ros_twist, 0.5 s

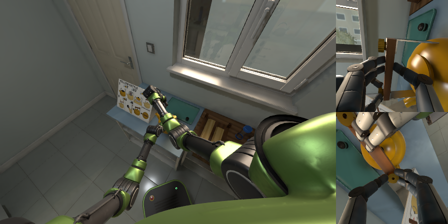R 668 -154 201, -1 0 -100, -20 98 0, 14, tips 0 -16 144, 12 13 145, -12 17 146. L 597 -201 170, 65 -75 -14, -9 10 -99, 11, tips 0 8 141, 12 -20 146, -12 -20 146. Base. Head -18 52. Camera 103 -23 925, 58 -19 -79, -31 -95 0

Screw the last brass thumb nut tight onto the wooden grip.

right_twist: {linear: {x: -0.013, y: 0.011, z: -0.001}, angular: {x: 0.00, y: 0.00, z: 0.00}}
right_gripper: {position: 0.000}
right_thumb: {thumb_x: 0.000, thumb_y: 0.000, thumb_z: 0.002}
right_index: {index_x: 0.000, index_y: 0.004, index_z: 0.001}
right_middle: {middle_x: 0.000, middle_y: 0.002, middle_z: 0.002}
left_twist: {linear: {x: 0.003, y: -0.005, z: 0.006}, angular: {x: 0.01, y: 0.01, z: 0.15}}
left_gripper: {position: 0.000}
left_thumb: {thumb_x: 0.000, thumb_y: 0.000, thumb_z: 0.000}
left_index: {index_x: 0.000, index_y: 0.000, index_z: 0.000}
left_middle: {middle_x: 0.000, middle_y: 0.000, middle_z: 0.000}
cmd_vel: {linear: {x: 0.000, y: 0.000}, angular: {z: 0.000}}
head: {pan: 0.00, tilt: 0.00}
